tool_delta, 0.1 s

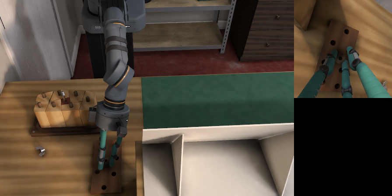R -142 829 501, -19 88 -44, -36 -48 -80, 31. Base. Camera 1718, 0 73 69, 100 1 0

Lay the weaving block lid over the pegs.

R500503494500500500469 B500500500
